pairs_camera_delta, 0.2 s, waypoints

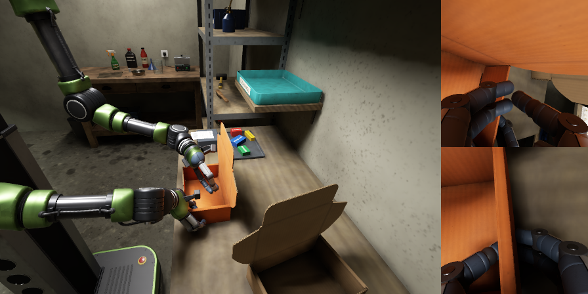R -68 249 678, 54 65 53, 15 55 -82, 3, tips 0 -13 143, 12 7 143, -12 8 143. L -23 133 657, 53 84 -10, 24 -26 -94, 0, tips 0 5 142, 12 -9 145, -12 -9 144. Base. Camera 599, 1 -84 -55

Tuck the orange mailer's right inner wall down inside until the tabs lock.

R: position x=+2 y=+3 z=+0 rotation rx=+0.2 ry=+0.4 rz=+0.2 grip=-3 thumb thumb_x=+0 thumb_y=+24 thumb_z=-13 index index_x=+0 index_y=-15 index_z=-7 middle middle_x=+0 middle_y=-16 middle_z=-7 | L: position x=+15 y=+33 z=-35 rotation rx=-9.1 ry=-10.3 rz=-0.9 thumb thumb_x=+0 thumb_y=-5 thumb_z=-2 index index_x=+0 index_y=+4 index_z=-1 middle middle_x=+0 middle_y=+4 middle_z=-1 | base forward=+0 left=+0 turn_left=+0.0
